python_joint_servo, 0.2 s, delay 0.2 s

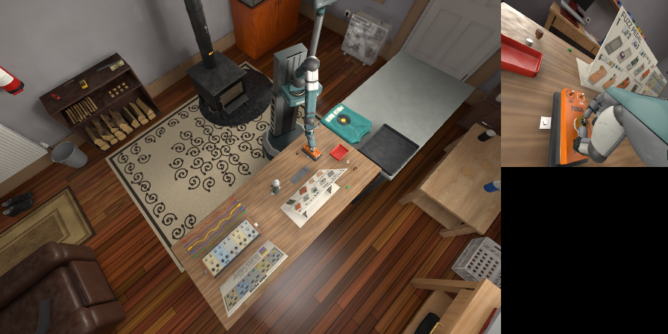R joints 18 26 130 -13 0, 518 -137 54, 1 0 -100, 95 -32 1, 8, tips 15 32 106, 19 66 109, 6 44 69. Torso joints 640. Base. Camera 1134 -807 1551, -41 12 -90, 42 90 -7
arm.servo_j([0.322, 0.448, 2.263, -0.223, 0.007])
arm.gripper.move(0.008)
arm.move_thumb(0.015, 0.032, 0.106)
arm.move_index(0.019, 0.066, 0.109)
arm.move_middle(0.006, 0.044, 0.069)
torso.move(0.640)
base.move(0.000, 0.000, 0.000)

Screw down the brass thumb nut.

arm.servo_j([0.321, 0.451, 2.264, -0.225, 0.007])
arm.gripper.move(0.014)
arm.move_thumb(0.015, 0.027, 0.106)
arm.move_index(0.020, 0.069, 0.108)
arm.move_middle(0.006, 0.044, 0.068)
